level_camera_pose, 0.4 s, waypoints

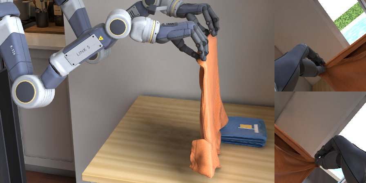R 168 301 1047, 63 78 0, 78 -63 0, 0, tips 16 38 126, 23 50 126, 4 48 125, -13 47 122, -27 49 109. L 237 301 1299, 55 78 -31, -67 63 39, 0, tips 16 -39 126, 22 -54 127, 5 -53 126, -13 -47 122, -28 -49 109. Base. Camera 707, 0 36 93, 100 1 0
R542575512563578500578437500000t500500500i500500500m500500500r500500500l500500500 L559575575555578469433563539000t500500500i500500500m500500500r500500500l500500500 B500500500

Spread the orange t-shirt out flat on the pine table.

R539583513561580500580439499000t503535483i496481491m501493496 L556583576553579470431561540000t503465483i497522490m500509495
